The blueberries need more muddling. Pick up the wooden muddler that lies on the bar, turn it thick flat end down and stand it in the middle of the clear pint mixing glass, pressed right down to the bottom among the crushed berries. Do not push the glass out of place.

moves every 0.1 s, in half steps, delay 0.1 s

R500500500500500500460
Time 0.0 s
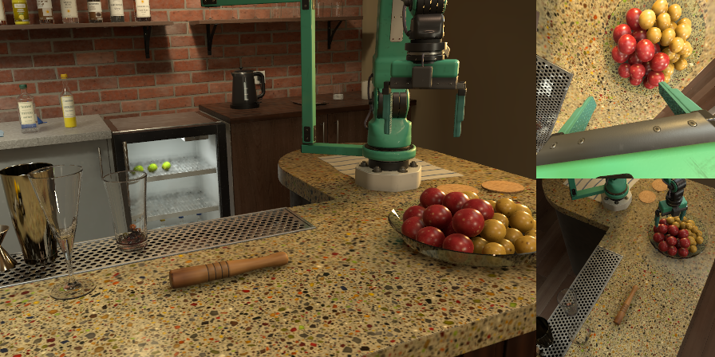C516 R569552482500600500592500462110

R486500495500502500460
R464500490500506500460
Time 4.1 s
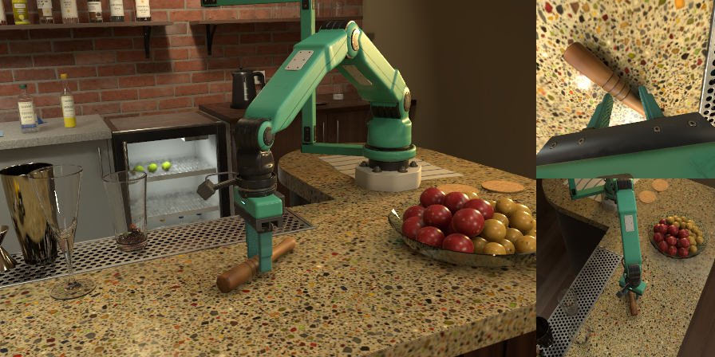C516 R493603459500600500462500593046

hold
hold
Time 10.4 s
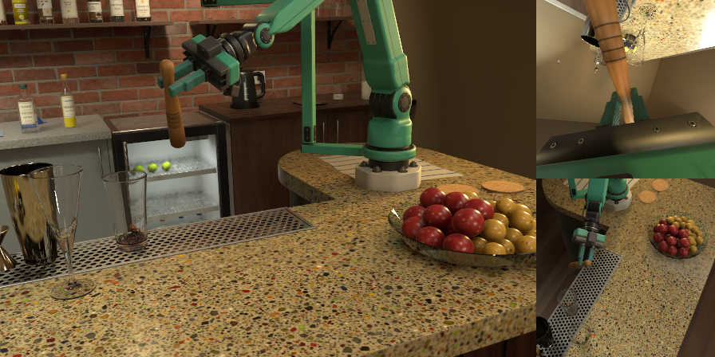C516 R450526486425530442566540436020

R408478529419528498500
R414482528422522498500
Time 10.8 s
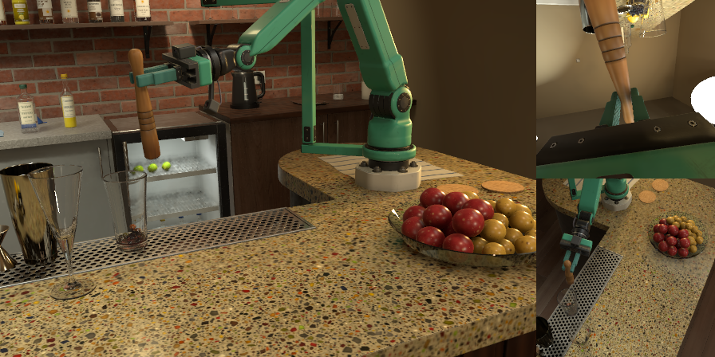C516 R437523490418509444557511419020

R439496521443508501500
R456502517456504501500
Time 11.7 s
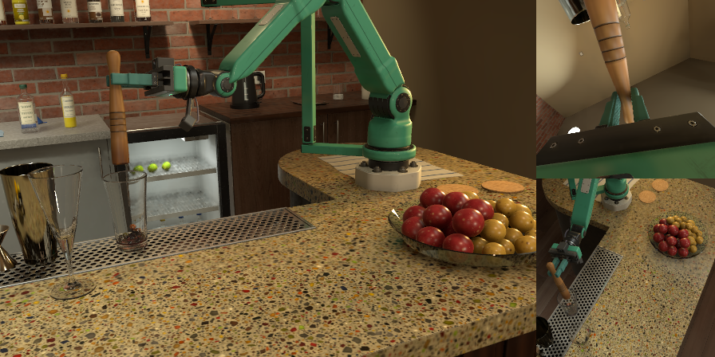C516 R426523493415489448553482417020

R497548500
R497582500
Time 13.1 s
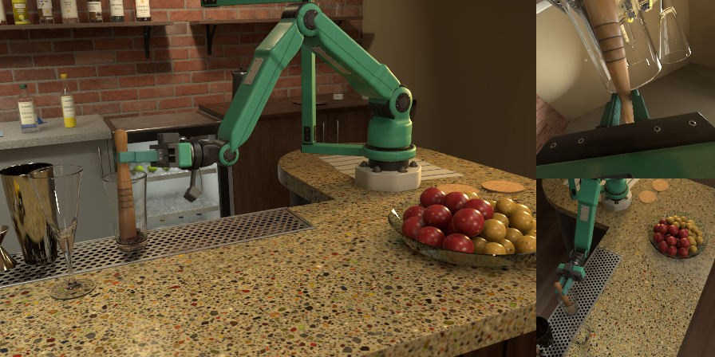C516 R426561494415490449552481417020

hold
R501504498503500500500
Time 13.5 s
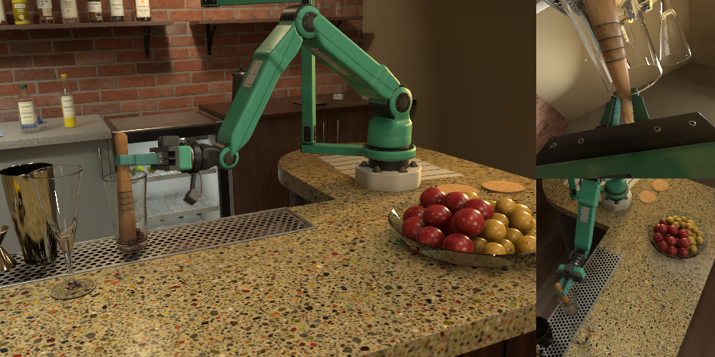C516 R426562494415489449553481417020

R505500486518500500500
R504502480523498501500
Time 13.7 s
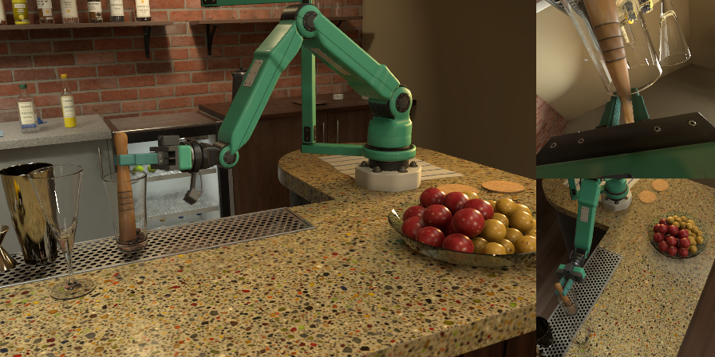C516 R426561493415490448553484416020

R506504476523498501500
R506504476523498501500
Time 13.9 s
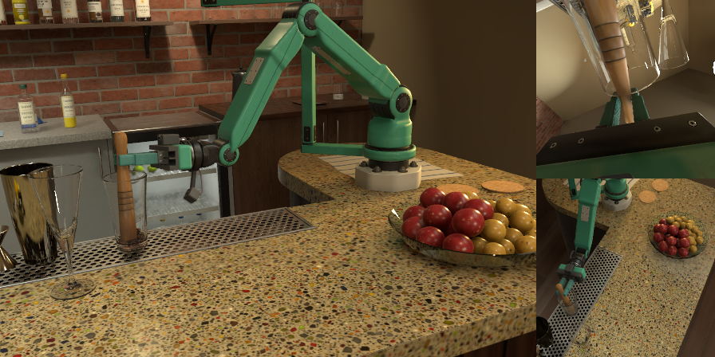C516 R426561491415493447553489416020

R504506477521498503500
R503510481517498502500
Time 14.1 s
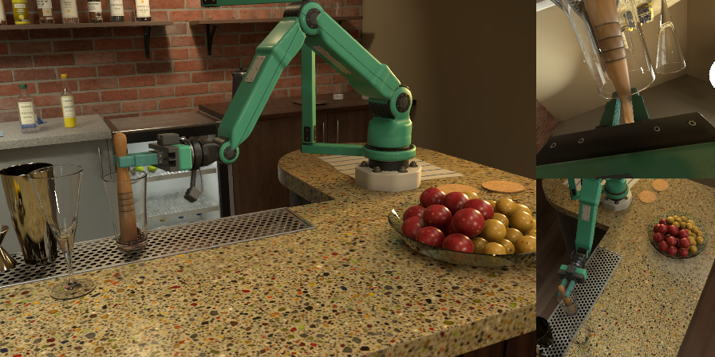C516 R426561489416495446554494416020

R503514487513498501500
R501518493
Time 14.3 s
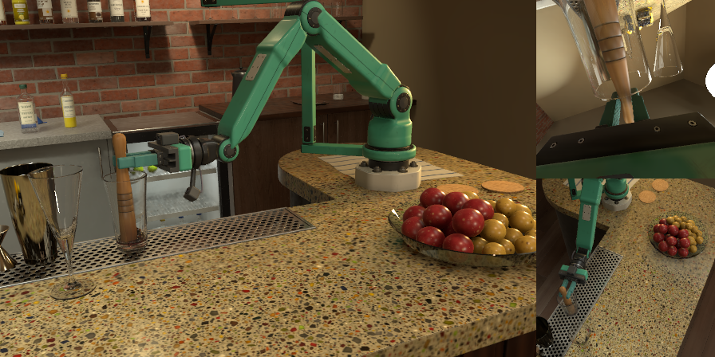C516 R427561488416497446554498416020

hold
R500518500
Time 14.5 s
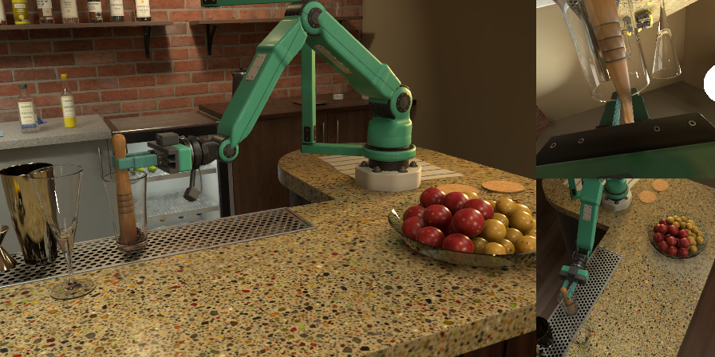C516 R427562487416497445555500416020

hold
hold
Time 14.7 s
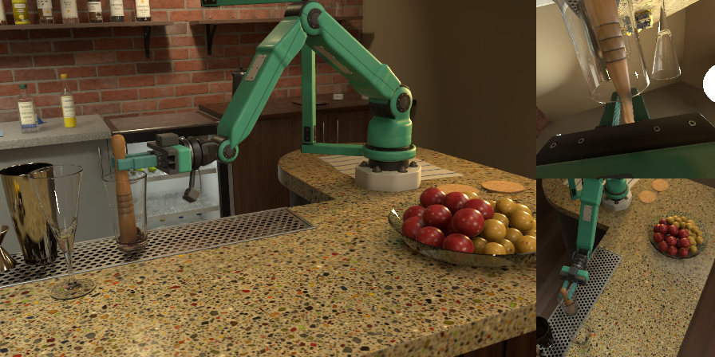C516 R427562487416497445555500416020

hold
hold
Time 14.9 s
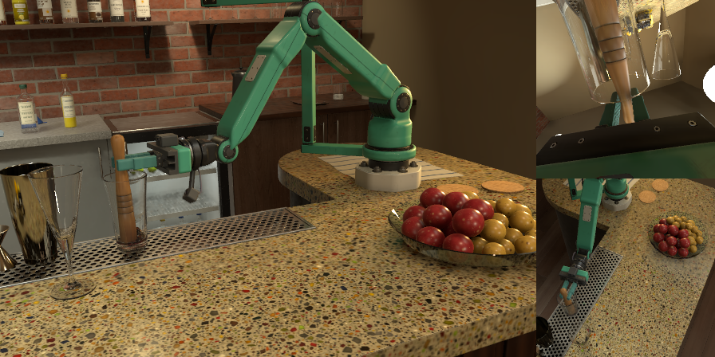C516 R427562487416497445555499416020

hold
hold
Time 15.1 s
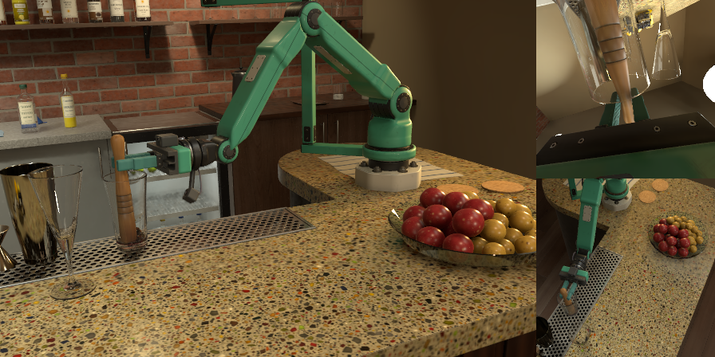C516 R426562487416497445555500416020

hold
hold
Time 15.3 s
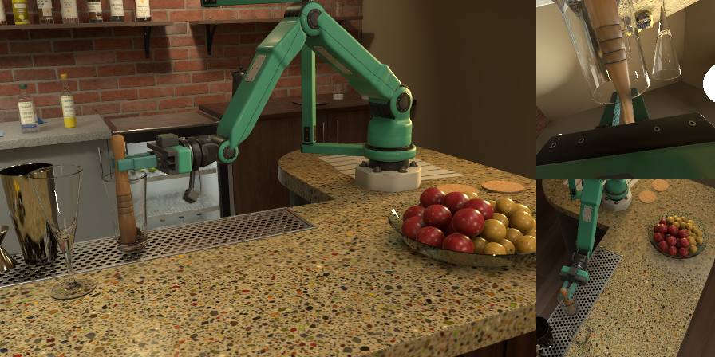C516 R427562487416497445555499416020

hold
hold
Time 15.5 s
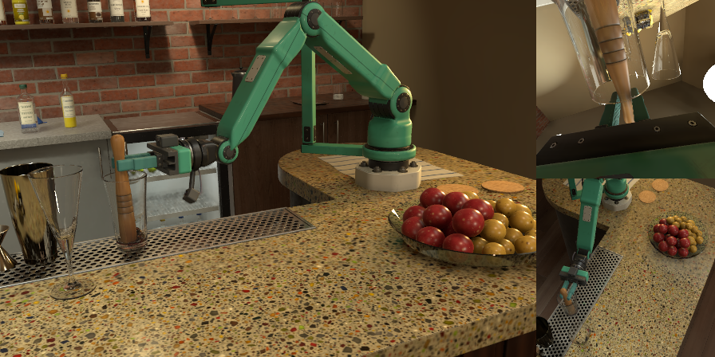C516 R427562487416497445555500416020

hold
hold
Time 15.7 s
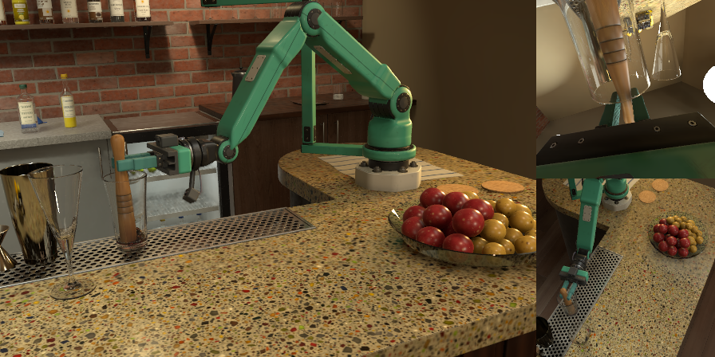C516 R427562487416497445555500416020

hold
hold
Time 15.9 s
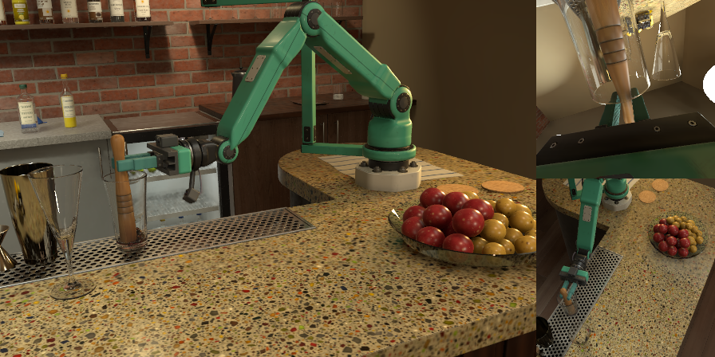C516 R426562487416497445555500416020

hold
hold
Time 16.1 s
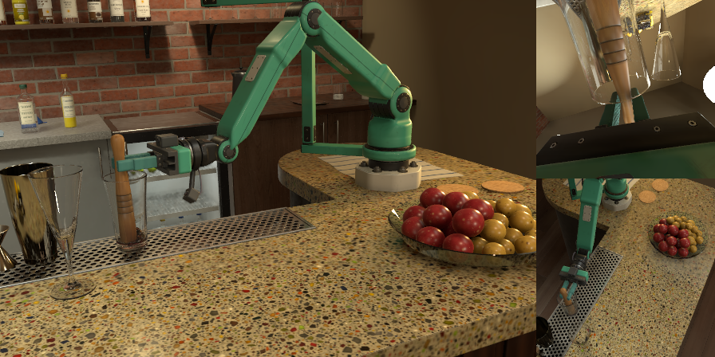C516 R427562487416498445555500416020

hold
R499498510491502498500
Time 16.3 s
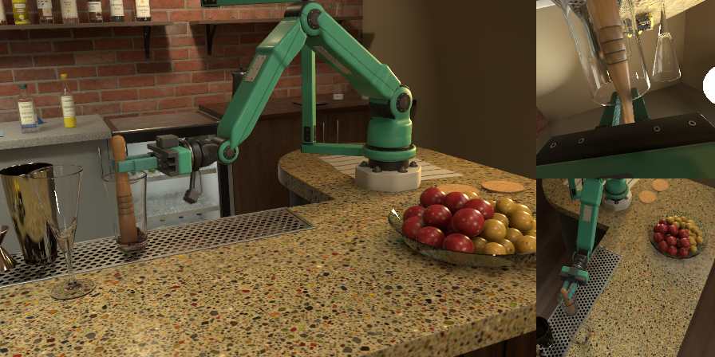C516 R427563487416498445555500416020

R497490519481502497500
R494490532470504495500
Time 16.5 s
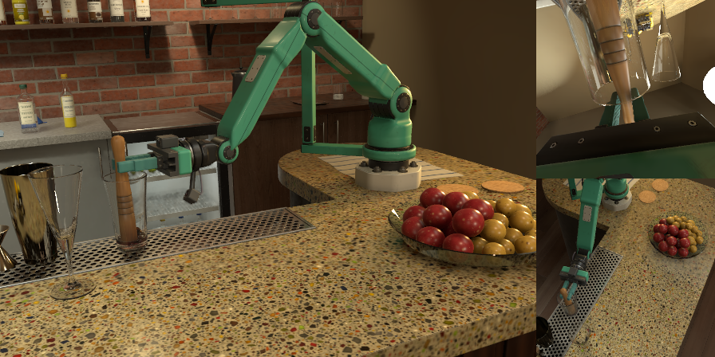C516 R427563488416497446554499416020

R494492537467504495500
R495500533473504497500
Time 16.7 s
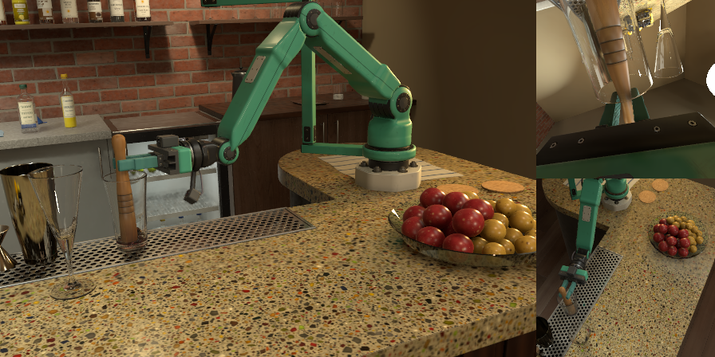C516 R426562490416494447554491416020

R497506524482502500500
R499504513
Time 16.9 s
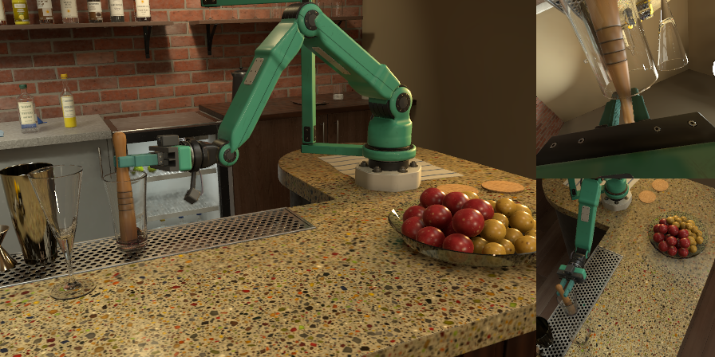C516 R426562493415491448553484416020

R499500507497500500500
R500498503503500500500
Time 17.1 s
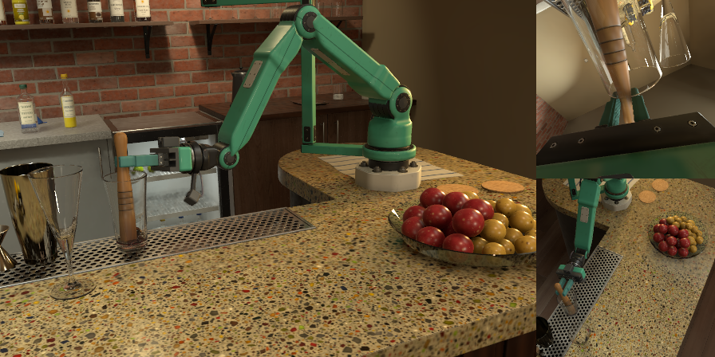C516 R426563494415489449552482417020

R503496500507500501500
R503496497510500501500
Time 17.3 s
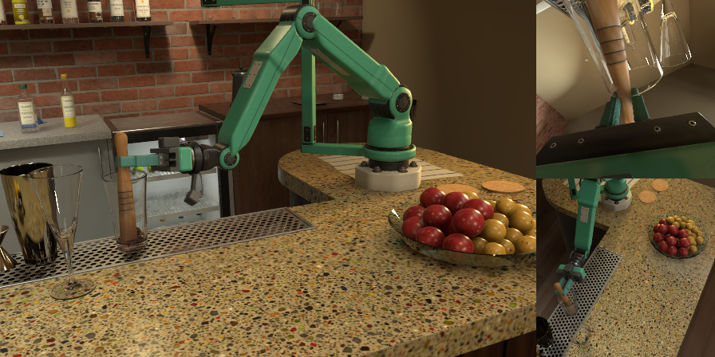C516 R426562494415490449552483417020

R504498493513500501500
R505500483517498502500
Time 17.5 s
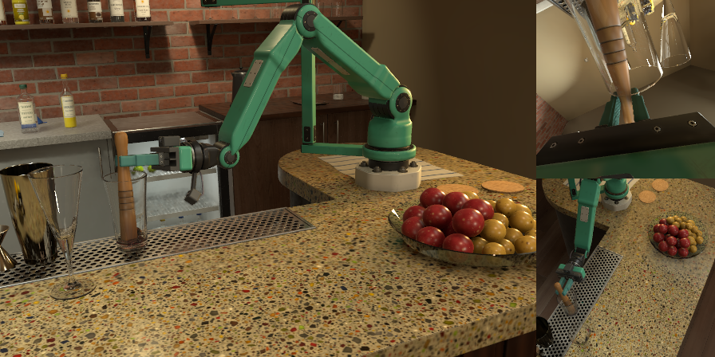C516 R426562494415491448552485416020

R504500474523498501500
R504502469524496503500
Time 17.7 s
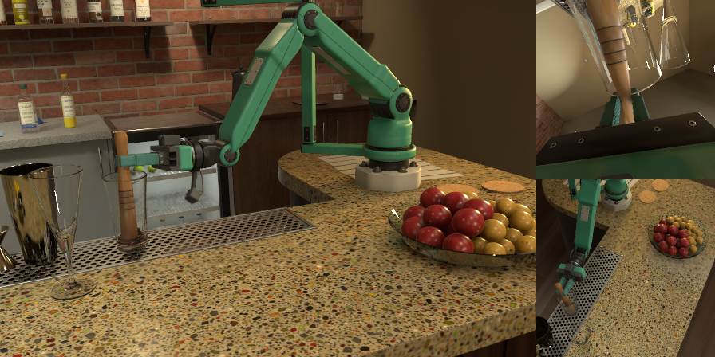C516 R426562492415493448553489416020

R504504471523496501500
R504508477
